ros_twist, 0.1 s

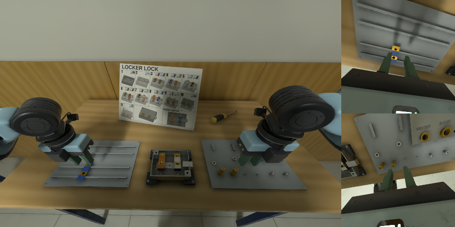R 383 -241 103, 0 0 -100, 1 -100 0, 29. L 406 305 61, 0 1 -100, 0 -100 -1, 34. Base. Head 0 40. Camera 208 0 445, 77 0 -64, 0 -100 0

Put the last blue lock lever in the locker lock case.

right_twist: {linear: {x: 0.000, y: 0.000, z: 0.000}, angular: {x: 0.00, y: 0.00, z: 0.00}}
right_gripper: {position: 0.029}
left_twist: {linear: {x: -0.003, y: 0.019, z: -0.062}, angular: {x: 0.00, y: 0.00, z: 0.00}}
left_gripper: {position: 0.034}
cmd_vel: {linear: {x: 0.000, y: 0.000}, angular: {z: 0.00}}
head: {pan: 0.00, tilt: 0.00}
